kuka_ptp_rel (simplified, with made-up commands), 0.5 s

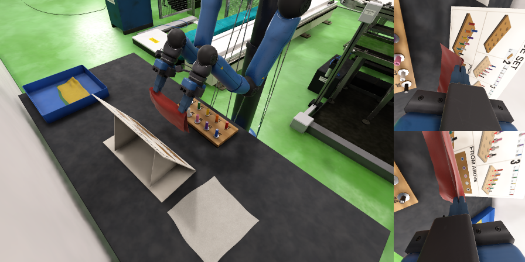R joints -28 20 114 -12 -103 -73, 565 -11 216, 54 5 -84, 84 8 54, 2. L joints -10 13 125 -8 -106 101, 550 161 216, 54 4 -84, 84 8 54, 2. Torso joints 725. Base. Camera 901 671 786, -43 -51 -75, -79 62 3

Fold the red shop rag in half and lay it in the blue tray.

R: PTP_REL {A1 -0.06, A2 -0.01, A3 0.06, A4 -0.05, A5 -0.04, A6 0.02}
R: GRIP(0.0)
L: PTP_REL {A1 0.03, A2 -0.04, A3 0.09, A4 0.02, A5 -0.02, A6 -0.02}
L: GRIP(0.0)
SET_base({forward 55.6, left -148.2, turn_left -0.14})
